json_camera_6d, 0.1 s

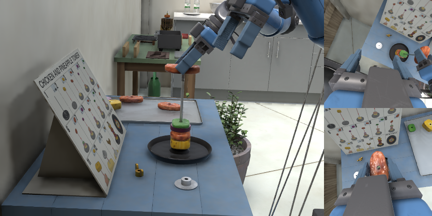R 53 -114 1118, -67 70 24, 3 -29 96, 55. L 145 -132 903, -48 86 15, -24 -30 92, 94. Base. Camera 474, 3 -95 -30
{"right": {"position": [0.053, -0.114, 1.118], "rotation": [-0.740, -0.650, -0.173, 0.034, -0.293, 0.956], "gripper": 0.055}, "left": {"position": [0.145, -0.132, 0.903], "rotation": [-0.842, -0.411, -0.349, -0.238, -0.296, 0.925], "gripper": 0.094}, "base": [0.000, 0.000, 0.000]}

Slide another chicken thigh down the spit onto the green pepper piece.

{"right": {"position": [0.053, -0.110, 1.119], "rotation": [-0.740, -0.651, -0.173, 0.034, -0.292, 0.956], "gripper": 0.052}, "left": {"position": [0.145, -0.132, 0.903], "rotation": [-0.842, -0.411, -0.349, -0.238, -0.296, 0.925], "gripper": 0.094}, "base": [0.000, 0.000, 0.000]}
